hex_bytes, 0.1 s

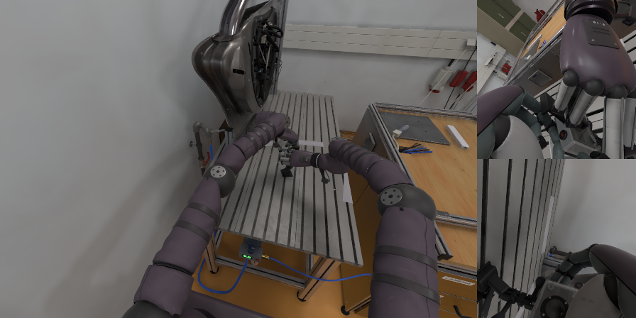R 263 659 738, -9 50 86, -99 0 -10, 67, tips 15 2 139, 24 84 141, 6 84 140, -9 35 61, -23 34 54. L 240 640 764, 7 97 22, -98 10 -16, 0, tips 17 -35 121, 18 -47 122, 7 -35 73, -9 -34 64, -22 -33 57. Camera 785, 0 67 74, 100 0 0

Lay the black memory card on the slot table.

8008008008008008008BA8008008008008008008008008008008008008008008007F67FC7DB800800800FFF8008008008008008008008008007FF7F47F5800800800
